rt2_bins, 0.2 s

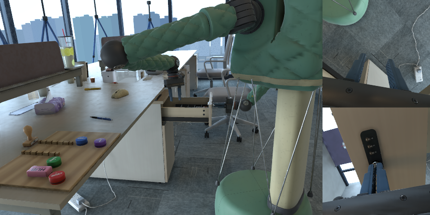R 450 -251 605, 87 49 0, 0 0 -100, 4. L 469 190 757, -14 8 -99, 49 87 0, 43. Base. Camera -412 1295 1140, 64 -71 -29, -75 -66 -5

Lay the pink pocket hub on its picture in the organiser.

0 128 128 128 128 128 128 255 115 179 138 130 132 145 156 128 128 128
